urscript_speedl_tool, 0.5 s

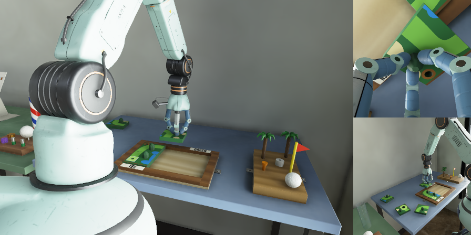R 13 322 874, 0 100 1, 7 -1 100, 13, tips 0 -10 145, 15 9 145, -14 8 146. Base. Camera 410, 1 29 96, 100 -4 0

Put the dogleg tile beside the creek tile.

speedl(in_tool([-0.007, -0.115, 0.042, -0.01, 0.00, 0.05]), a=5)
rq_move(255)
set_thumb([0.000, -0.016, 0.013])
set_index([0.018, 0.010, 0.020])
set_middle([-0.015, 0.010, 0.019])
set_base([0.000, 0.000, 0.000])
